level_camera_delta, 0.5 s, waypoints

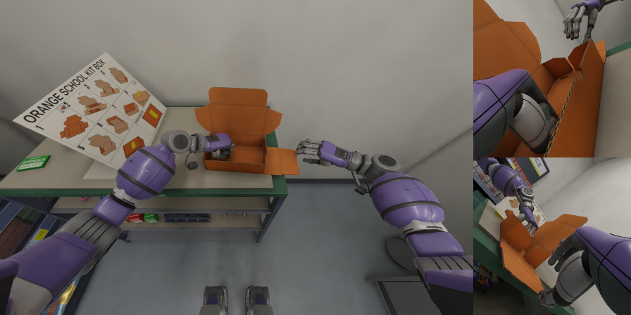R 245 456 365, -58 65 49, -70 -71 12, 41, tips 15 19 125, 21 77 125, 4 73 126, -12 76 122. L -29 482 387, 28 95 16, -82 32 -47, 0, tips 22 -44 81, 17 -47 124, 6 -44 75, -10 -40 66. Base. Head 0 52. Camera 1384, 0 79 62, 100 0 0

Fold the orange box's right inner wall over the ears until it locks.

R501511501500500500485t500507499i500492500m500496499r500494500 L499508500499500501500t500500500i499495501m500500500r500500500 B500500500 E501499
